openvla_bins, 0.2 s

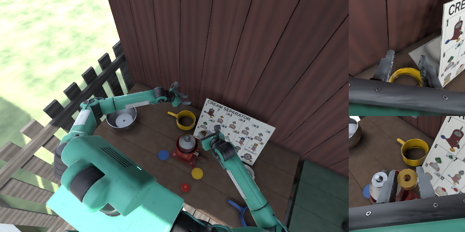R 154 90 1039, -33 -32 89, 91 -37 20, 32. L 81 -103 1237, 79 7 61, 32 80 -50, 43. Base. Camera 1227, -2 -53 -85

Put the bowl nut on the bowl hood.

95 133 136 128 123 120 0 128 128 128 128 128 128 100 128 128 128
